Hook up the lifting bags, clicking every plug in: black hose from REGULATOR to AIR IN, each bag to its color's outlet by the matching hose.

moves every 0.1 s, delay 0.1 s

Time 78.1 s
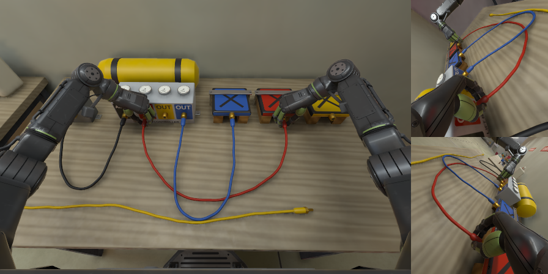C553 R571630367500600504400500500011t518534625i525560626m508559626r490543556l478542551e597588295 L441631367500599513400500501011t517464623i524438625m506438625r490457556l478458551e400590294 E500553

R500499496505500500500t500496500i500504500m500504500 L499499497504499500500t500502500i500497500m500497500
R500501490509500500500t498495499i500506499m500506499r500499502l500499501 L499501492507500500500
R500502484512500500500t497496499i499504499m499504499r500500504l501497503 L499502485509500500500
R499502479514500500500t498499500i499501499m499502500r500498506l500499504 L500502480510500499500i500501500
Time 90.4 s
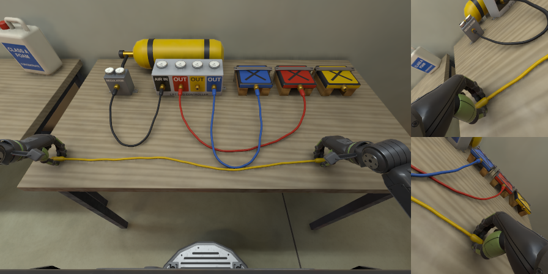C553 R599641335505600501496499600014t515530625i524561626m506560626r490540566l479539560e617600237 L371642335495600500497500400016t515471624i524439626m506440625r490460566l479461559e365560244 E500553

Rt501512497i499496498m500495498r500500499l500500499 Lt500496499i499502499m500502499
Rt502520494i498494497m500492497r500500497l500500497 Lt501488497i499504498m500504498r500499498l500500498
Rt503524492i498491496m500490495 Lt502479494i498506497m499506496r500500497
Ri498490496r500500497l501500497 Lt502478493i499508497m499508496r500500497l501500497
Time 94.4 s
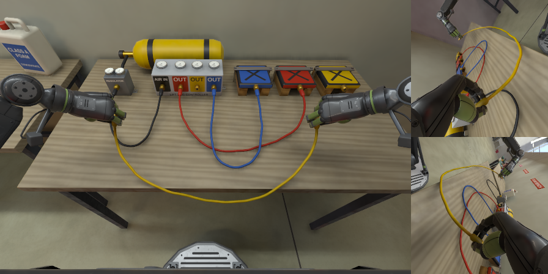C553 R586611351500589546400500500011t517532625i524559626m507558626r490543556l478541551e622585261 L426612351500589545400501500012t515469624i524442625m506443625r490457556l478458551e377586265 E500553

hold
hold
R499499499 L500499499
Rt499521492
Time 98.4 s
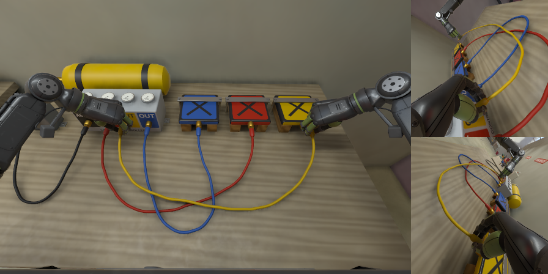C553 R587623350500598520400500499011t515532625i524559626m507558626r490543556l478541551e616588272 L428624350500598521400500500011t514469624i524442625m506442625r490457556l478458551e383589274 E500553

R501514500487500500500 L502515499488500501500
R500507499 L501508500
R500501499498499499500 L500501499498500500500
L500498498
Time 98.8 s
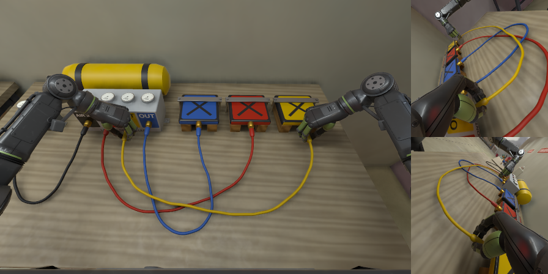C553 R587629349499600502400499499011t515532625i524559626m507558626r490543556l478541551e611588278 L429631349500600505400500500011t514469624i524442625m506442625r490457556l478458551e388591279 E500553

R499498498
hold
hold
hold
Rt500522492i498491497m498490496
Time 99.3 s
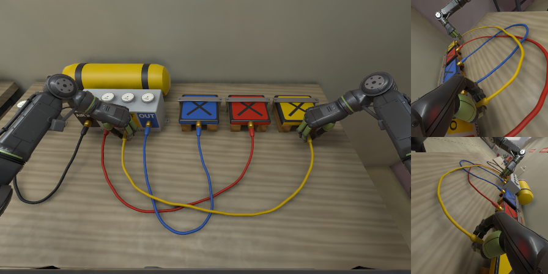C553 R587629349500600502400500498011t515532625i524559626m507558626r490543556l478541551e611588279 L429631349500600504400500500011t514469624i524442625m506442625r490457556l478458551e388591280 E500553

R500498498
L499499498
R500498498
hold
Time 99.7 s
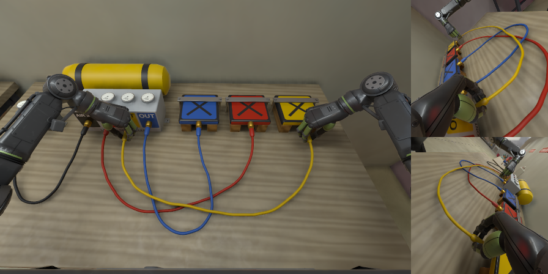C553 R587629349500600502400500498011t515532625i524559626m505558626r490543556l478541551e611588279 L429631349500600504400500500011t514469624i524442625m506442625r490457556l478458551e388591280 E500553

hold
R499499501 L499499502
R498499504 L498499505
R498499505 L498499505
R500499503 L499499503t502480493
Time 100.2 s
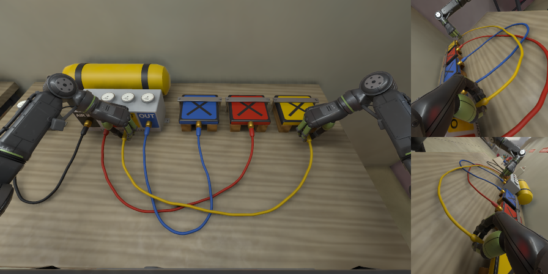C553 R586629350500600502400500498011t515532625i524559626m505558626r490543556l478541551e611588280 L428631351500600504400500500011t514469624i524442625m506442625r490457556l478458551e389591281 E500553

R500499502501501500500 L500499502
R500499502 L500498502
Rm500491496 L500498501501500500500
hold
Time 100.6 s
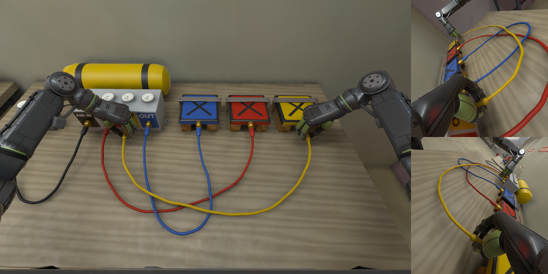C553 R586629352500600502400500499011t515532625i524559626m505558626r490543556l478541551e610588281 L428631352500600504400500500011t515469624i524442625m506442625r490457556l478458551e390591282 E500553

hold
L499499499
L500499496
L501499495
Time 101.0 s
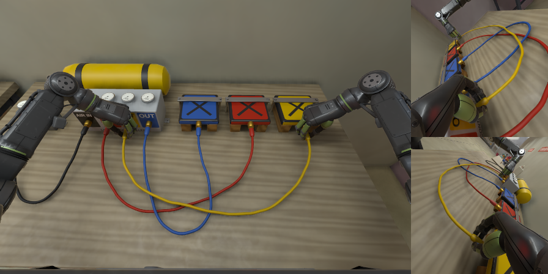C553 R586630352500600502400500499011t515532625i524559626m506558626r490543556l478541551e610588281 L428631352500600505400500500011t515469624i524442625m506443625r490457556l478458551e389591282 E500553

L501500495
L501500496
hold
hold
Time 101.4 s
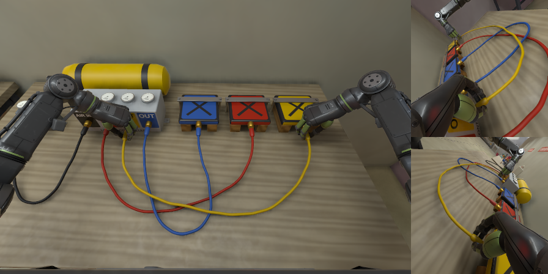C553 R586629352500600502400500499011t515532625i524559626m506558626r490543556l478541551e610588281 L429631350500600505400500500011t515469624i524442625m506443625r490457556l478458551e389591280 E500553

L499499499
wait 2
R499498500 L500499501
R499498501 L499500502
R499499501 L499500503
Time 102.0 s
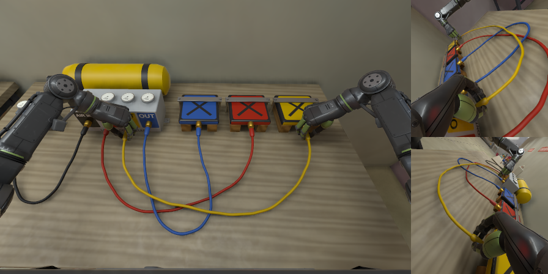C553 R586629352500600502400500499011t515532625i524559626m506558626r490543556l478541551e610588281 L429631351500600505400500500011t515469624i524442625m506443625r490457556l478458551e389591280 E500553

L500499503
L501499502
R500498500 L500499502
hold
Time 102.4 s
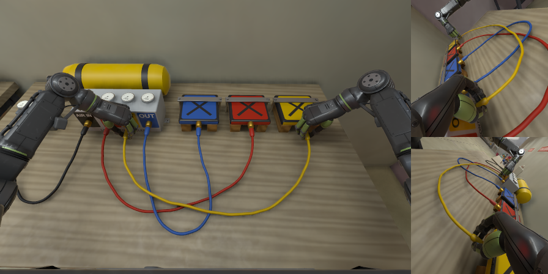C553 R586630352500600502400500499011t516532625i524559626m506558626r490543556l478541551e609588282 L429631352500600505400500500011t515469624i524442625m506443625r490457556l478458551e390591282 E500553

hold
hold
R501499502t500527489i498487495m500488494 L499497502502500500500t502474490i497515494m500512494
R502499504501499500500t500529488i498486495 L498496505504500500500t502473489
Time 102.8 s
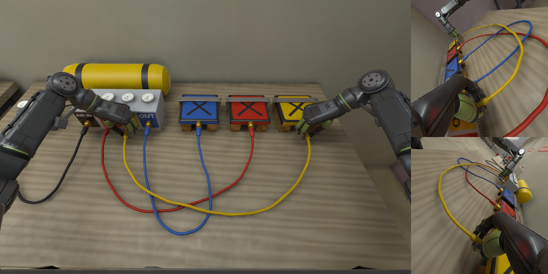C553 R587630352500600502400500499011t516532625i524559626m506558626r490543556l478541551e609588282 L429631353500600505400500500011t515469624i524442625m506443625r490457556l478458551e390591282 E500553

R501498506m499487494 L498496507505500500500t502472489m499512494
R500498508502500500500m498487493 L499497508505500500500
R500498509 L499498509504500500500
R500498506 L499498507503500500500
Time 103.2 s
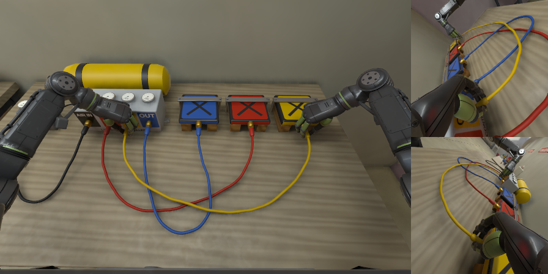C553 R587630355500600503400500499011t516533624i526559626m505558626r490543556l478541551e608588285 L428631356500599511400500500011t516468624i525442625m507442625r490457556l478458551e390591283 E500553

hold
R500498505
hold
hold
R500499503t499515495i498493497m500494497 L500498503t500486496i498508497m499507497
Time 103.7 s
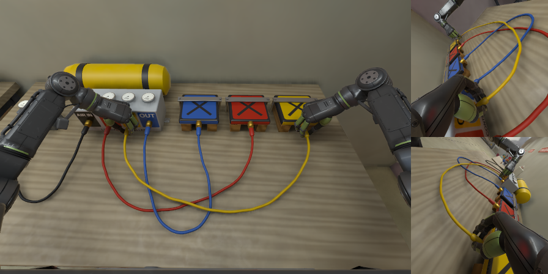C553 R587630356500600503400500498011t516533624i526559626m505558626r490543556l478541551e608587286 L428631356500599512400500501011t516468624i525442626m507442625r490457556l478458551e390591284 E500553

R499499500t499500500i500499500m500499500 L500499501t499500500i500501500m500501500
R499499499503501500500t500498500i500502500m500502500 L500499499502499500500t500502500i500498500m500498500
R500499496505501500500t500496500i500504500m500504500 L499499497504499500500t500504500i500496500m500496500
R500501490509500500500t499496499i500507499m500507499r500499502l500499501 L499500491507500500500t499504499i500494499m500493499r500501502l500501502
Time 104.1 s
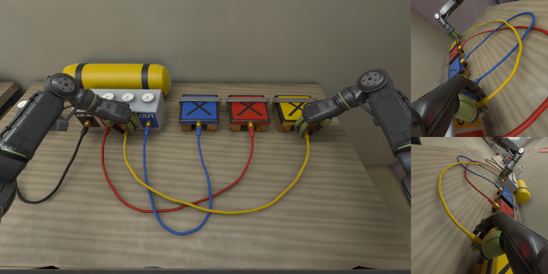C553 R586630355500600506400500499015t517530625i526561626m505560626r490543556l478541551e608588283 L428631355500599514400500500015t516470625i525440626m507440626r490457556l478458551e389591281 E500553

R500502484513500501500i499505499r500498506l500498505 L499502485510500500500t499502500i499495500r500500504l501503503
R500502479515500501500t499500500i499502500m501503500r500499504 L500503481511500499500t499499500i499497500m499497500r500501504l500501503
R500502478515501501500t499505500i498494500m501496500r500499508l501499507 L500502480511500499500t499494500i499505500m499505500r500502508l501502507
R499503482514501500500i499494500 L499503482510500500500m499505500
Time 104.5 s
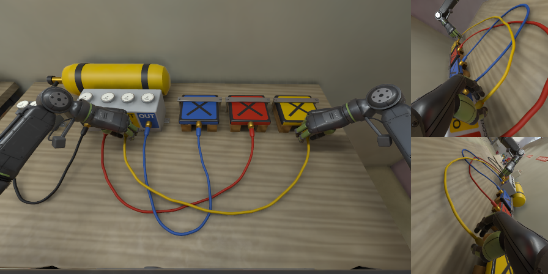C553 R587631349500597525400500500023t516528624i525566626m506566625r490541560l478539555e615591270 L428632350500596528400500500022t515472624i524435625m507435625r490458560l478460554e384593271 E500553

R499502486511500500500t499505500i499493499m500495500 L499502487508500500500t500495500i500505500m500505500
R499501492506500500500t500504500i500494500m500495500l500500501 L500501493505500500500t500496500i500505500m500505500
R500500497502500501500t500503500i500495500m500495500 Lt500496500i500505500m500505500
Rt500504500i500495500m500495500 Lt500496500i500506500m500505500
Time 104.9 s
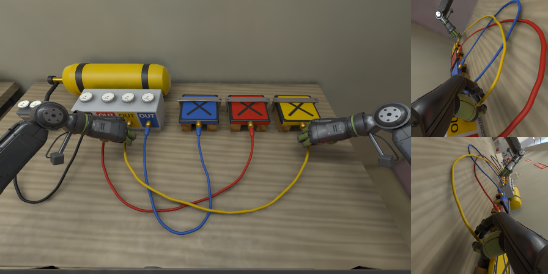C553 R587632345500593537400500501009t515534624i524558626m506559625r490541566l479539559e620591258 L428633346500593538400500500009t515466624i524442626m506442625r490460566l479461559e380593262 E500553

R500499500500500500500t500504500i500494500m500495500 Lt500496500i500506500m500505500
Rt500504500i500493499m500495500 Lt500495500i500507500m500506500
R500499501t500506500i499491499m500494500 L499499501t500494499i499508498m500507499
R500499506t500502499i499496498m500493499 L499499506t500498499i499504499m500508499
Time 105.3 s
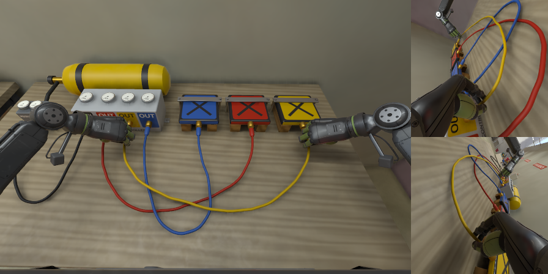C553 R587631345500593538400500500005t515534625i525555627m506555626r490541566l479539559e620591257 L428632346500593538400500500005t515466626i525446627m506445627r490460566l479461559e379593262 E500553

R500498511m500492499 L500499512t500490497i498507498m499506497
R501498516t501517495i497489497m499492496r500500499l500500499 L499498516t502477492i496513495m499511494r500500498l500499498
R501498519t501530489i495484494m498488492r500500497l501500497 L499498519t502466485i494518492m498515490r500500497l501500497
R501498520t501539483i494480491m498483489 L499498520t501465483i493520491m498517489l501500497
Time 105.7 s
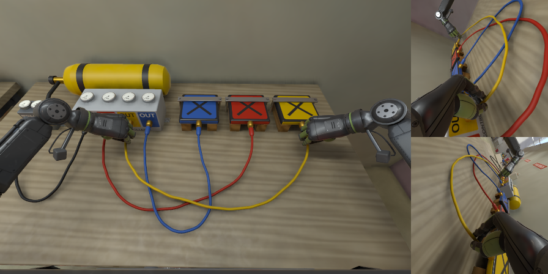C553 R586631349500593536400500500004t519534625i525554627m506552627r490541565l479539559e619592262 L429632350500593536400500500002t518464625i526446627m507447627r490459565l479461558e381594267 E500553

R501498520m499482489r500500497l501501497 L498498520r500500497l501500497
R501499517i495478490r500500497l501500497 L498498517r500500497
Rl500500498 Ll500500498
Rr499500497l500500498 Lt501467484r500500497l500500498
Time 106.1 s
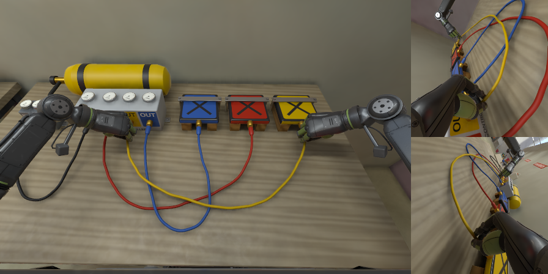C553 R586631352500593536400500500002t520537625i525556627m507553627r491540561l480539555e617592268 L429632353500593536400500501001t518462624i526444627m506447626r490460561l479461555e383594272 E500553

Rl500500498 Ll500500498
R501499514r500501497l500501498 L498498515r500499497l500499498
R501499510l500501498 L498499511
R501500505r500501498 L498499505l500499499
R501500499r500501498l500501499 L498499499r499499499l500499499
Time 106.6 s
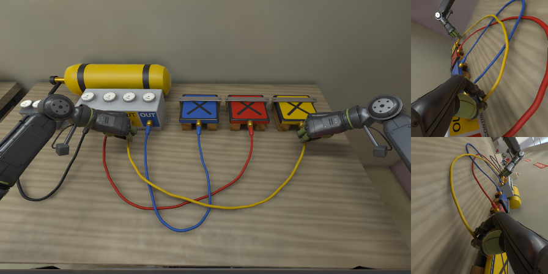C553 R586631352500593536400500500002t520537625i525556627m507553627r490541558l479540552e617592267 L429633352500593536400500501001t518462624i526444627m506447626r490459558l479460552e383594271 E500553

R500501495t500534483i494477490m498482489 L498500495
R500501496t498524489i496486494m499491493r500500501l500500501 L499500496t500478490i495513494m500509493r500500501l500500501
R500500499t496503497i499502499m500506498r500499504l500499503 L499500498t498498498i498498499m501495498r501503503l500501503
Rt495488499i499513499m500515499r500498508l500499505 L499499499t497513500i498491498m501490498r500501506l501502507
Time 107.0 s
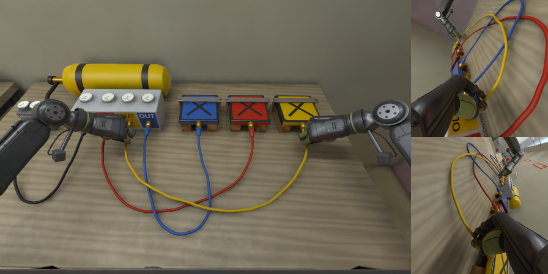C553 R587631347500593538400500500003t520537625i524556627m506554627r490542556l478541551e619591259 L428632348500593537400500500002t518462624i525445627m505446626r490458557l478459552e380593264 E500553

R499498499t495485500i500515499m500516499l500499504 L500498499t496517500i499485499m500485499
R499494499t495484501i500513499 L501494500t496516501i500486500m500487501r500500504
R500489499t499493501i500505500m500504500r500500502l500500502e504493501 L500489499t499506500i500492500m500493501r500500502l500500502
R500476500503500500500t500499500i500501500r500500502 L499475500502500500500i500498500r500500502
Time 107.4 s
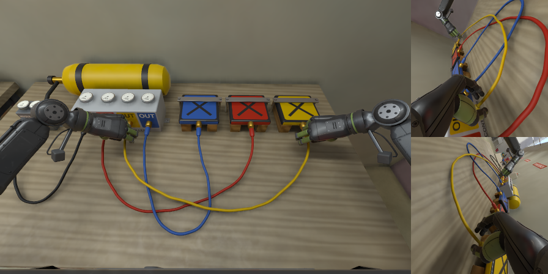C553 R587630347500593538400500501031t515524624i524570626m506570625r490540564l478540556e620591259 L428632348500593537400500500030t515476624i523431625m506431625r490460563l479461558e380593264 E500553

R501463501505500500500i500499500l501500502 L498463502505500500500t500498500i500501500r500500502
R502456502506500500500l501499502 L497457503506500500500m500501500
R502459502505500500500t500501500l500500501 L498459502506500499500
R500475501503500500500l500500501 L499474501
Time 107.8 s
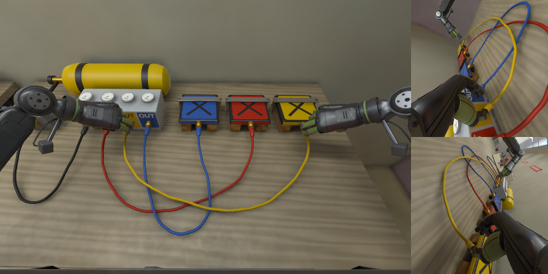C553 R587616348500590543400500500033t515523624i524570626m506571625r490540566l479539559e623585259 L428618349500590543400500500032t515477624i523430625m506429625r490460566l479461559e378589265 E500553

R500490501 L499491500501500500500e498494502
hold
R500500499
L500499499
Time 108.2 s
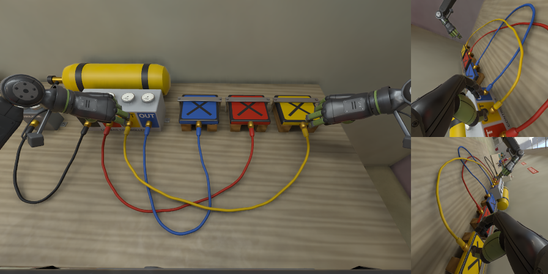C553 R587610349500589546400500500032t515523624i524570626m506571625r490540566l479539560e623584260 L427612350500589545400500500032t515477624i523430626m506430625r490460566l479461559e377586265 E500553

hold
hold
hold
R504492481501500500500t500492500i500508500m500508500 L496492481501500500500t500508500i500492500m500492500
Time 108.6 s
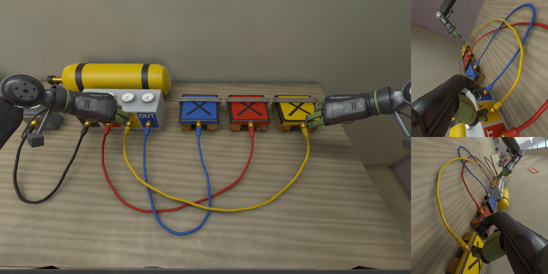C553 R587610349500589546400500500032t515523624i524570626m506571625r490540566l479539560e623584259 L427612350500589545400500500032t515477624i523430626m506430625r490460566l479461559e377586265 E500553

R508486464502500500500 L491485464502500500500
R508482458e513484460 L489483458503500500500
R507484462502500501500e503500467 L490485461
R506489470501500501500e498509474 L492489469501500499500e481434467
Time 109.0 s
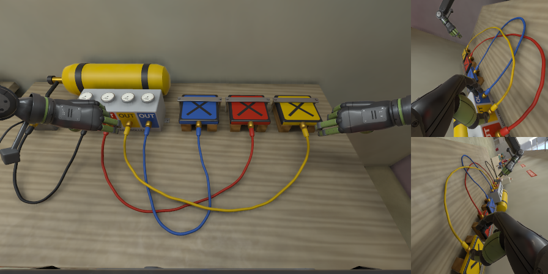C553 R590604336500588548400500500047t515516624i524578626m506578625r490540566l479539560e628577247 L424606337500588548400500500047t515484624i523422626m506422625r490460566l479461559e370577253 E500553

R505492480e498504488 L496492480e487408480
R504494486500500500500e497509488 L499494487500501500500e498415492
R504495487501500500500 L498494488501500501500e505442495
R504495486 L495493487e505465489
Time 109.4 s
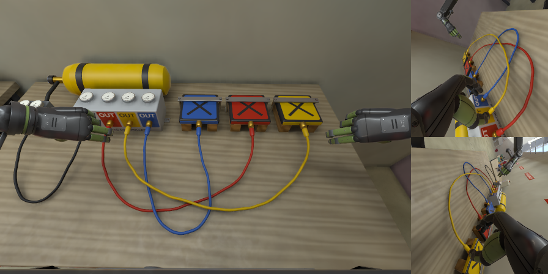C553 R592601327500587549400499500048t515515624i524578626m506579625r490540566l479539560e628581238 L423603328500587549400500501047t515484624i523422626m506422625r490460566l479461559e365545244 E500553

R503494486 L495494485e504477487
R502495487500500500500 L496495486e503485488
R501496492 L498497492e502493494
Le500497497
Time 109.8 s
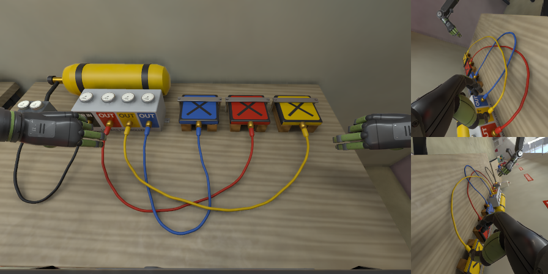C553 R594599322500587550400500500048t515515624i524578626m506579625r490540566l479539560e626585234 L421600323500587550400500500047t515484624i523422626m506422625r490460566l479461559e367533239 E500553

R499500500500500500500 L500500500500500500500
hold
R500499500
hold
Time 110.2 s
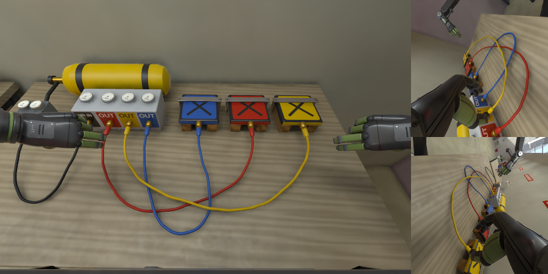C553 R593599322500587550400500500048t515515624i524578626m506579625r490540566l479539560e625585234 L421600323500587550400500500047t515484624i523422626m506422625r490460566l479461559e367532238 E500553

hold
hold
hold
hold
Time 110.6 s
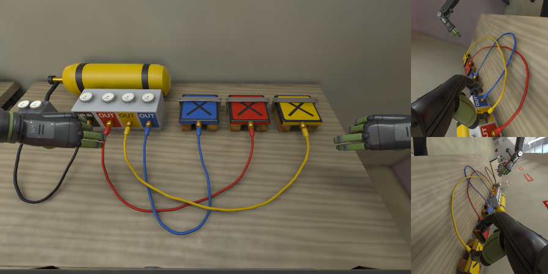C553 R594599322500587550400500500048t515515624i524578626m506579625r490540566l479539560e625585234 L421600323500587550400500500047t515484624i523422626m506422625r490460566l479461559e367532238 E500553

hold
hold
hold
hold
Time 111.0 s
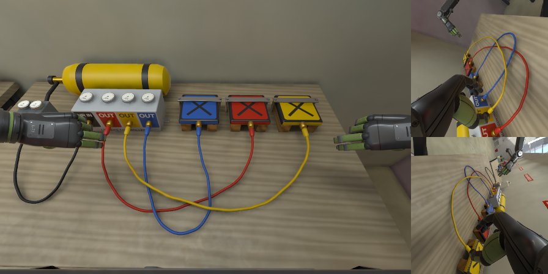C553 R594599322500587550400500500048t515515624i524578626m506579625r490540566l479539560e625585234 L421600323500587550400500500047t515484624i523422626m506422625r490460566l479461559e367532238 E500553

done
